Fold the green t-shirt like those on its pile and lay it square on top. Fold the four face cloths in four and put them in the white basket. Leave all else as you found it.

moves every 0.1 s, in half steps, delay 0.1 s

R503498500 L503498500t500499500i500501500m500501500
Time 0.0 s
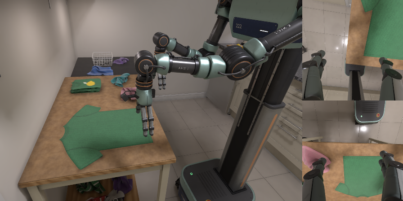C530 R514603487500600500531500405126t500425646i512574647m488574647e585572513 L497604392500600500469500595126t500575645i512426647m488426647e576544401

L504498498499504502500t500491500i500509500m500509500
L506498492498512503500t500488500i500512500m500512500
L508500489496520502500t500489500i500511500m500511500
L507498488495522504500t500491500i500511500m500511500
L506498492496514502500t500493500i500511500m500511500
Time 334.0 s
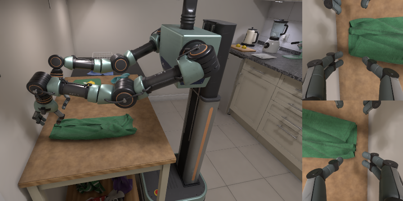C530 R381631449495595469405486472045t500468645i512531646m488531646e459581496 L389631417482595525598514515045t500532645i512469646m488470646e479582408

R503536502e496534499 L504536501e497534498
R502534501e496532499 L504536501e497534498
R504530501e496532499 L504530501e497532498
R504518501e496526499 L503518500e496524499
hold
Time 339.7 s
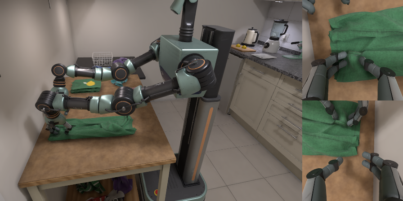C530 R380643454495595469405486472045t500468645i512531646m488531646e458595499 L393652426492594532600508503028t500524644i512478646m488480645e477593411

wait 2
Lt500501501
hold
R503498500500502500500 L505498496
R502498497498506499500 L507486498
R503498492498510496500 L505474496500494500500
R504496491496516492500 L504468498501484498500
R505496489496520492500 L501472496504476498500t500502500i500497500m500495500
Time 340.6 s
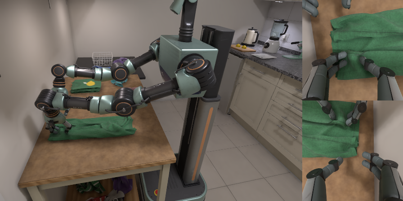C530 R380643453495595469404487476045t500468645i512531646m488531646e458595498 L393649426491594532600508504030t500525645i512478646m488479647e478595411

R504496488496520492500 L497478490505472496500t500507500i500491500m500490500
R505498486496520492500 L495484484505468496500m500491500
R504498488495520494500 L491486479507468498500
R504498488495520494500 L490490473507468498500
R504496488496520492500 L485490469507468498500
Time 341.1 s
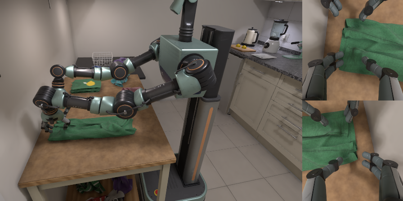C530 R380643450496594466400494495045t500468645i512531646m488531646e458593498 L391644422485593533595504531044t500531645i512470646m488470647e479596409

R504496491496518492500 L485494469504470498500
R505496494496514495500 L487496473503478500500
R505498496497510498500 L493496482503486500500
R504498498498504499500 L499496492
L503498500500498500500
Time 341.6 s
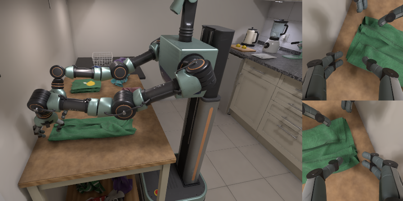C530 R380643447496593463401500510045t500468645i512531646m488531646e458593497 L386643415479592533585500553046t500532645i512469646m488469647e478594405

hold
hold
hold
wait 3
R503500502 L503502502
R503512502e497508500 L503514502e497508500
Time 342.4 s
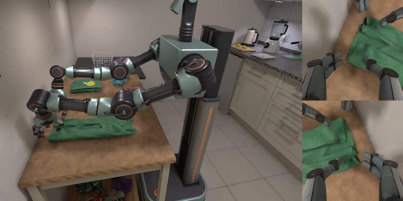C530 R380643447496593463401500510045t500468645i512531646m488531646e457592497 L386643415479592533584500553046t500532645i512469646m488469647e478594405

R504526501e497524500 L504526501e497524498
R504530501e497526500 L504530501e497528498
R503520500e496516499 L503520500e497516498
hold
hold
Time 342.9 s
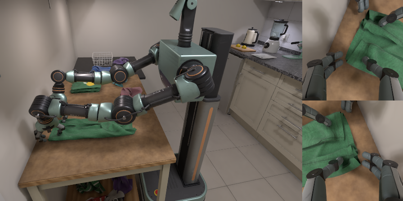C530 R380649447496593463401500510045t500468645i512531646m488531646e457598497 L386650415479592533585500553046t500532645i512469646m488469647e478600405

hold
hold
hold
hold
hold
R504502501 L502500504
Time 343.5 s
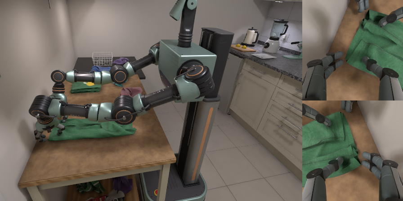C530 R380649447496593463401500510045t500468645i512531646m488531646e457598497 L386650415479592533585500553046t500532645i512469646m488469647e478600405

R504508498 L500504510
R504510498 L499506512
R504508498 L499506509
L501502506500502500500
hold
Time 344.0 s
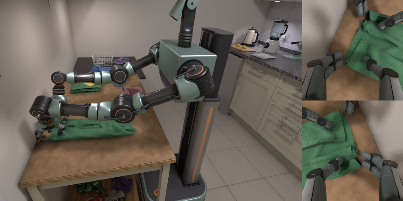C530 R380651446496593463401500510045t500468645i512531646m488531646e457598497 L385651417479592533585500553046t500532645i512469646m488469647e477599405

hold
hold
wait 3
R505498504
hold
hold
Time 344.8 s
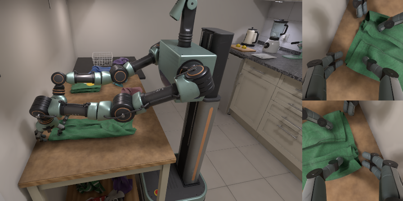C530 R380651446496593463401500510045t500468645i512531646m488531646e457598497 L385651417480592533585500553046t500532645i512469646m488469647e477598405

hold
R503498500 L503498502
R503502500 L503502502
R504504498 L503504502
R506504499 L503504502
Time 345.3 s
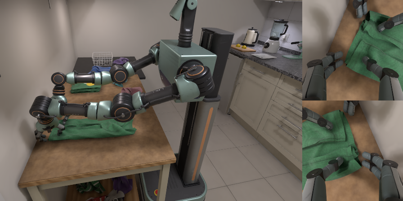C530 R380652446496593463401500510045t500468645i512531646m488530646e457598497 L385652417479592533585500553046t500532645i512469646m488469646e477598406

R506504499m500501501 L503506502
R504506498
hold
L505506504m500499501
hold
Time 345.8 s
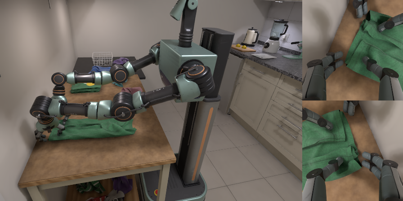C530 R380652446495593463401499511045t500468645i512531646m488530646e457598497 L385652417479592532585501553046t500532645i512469646m488470646e477597405

Rt500500501m500502502
hold
Lm500498501
hold
R506506499t500506499i500496500m500496500 Lt500495500i500504500m500504501
Rm500495500
Rt500506499i500496500 Lt500495500i500504500
Rt500505500i500496500m500495500 Lt500495500i500504500m500505500
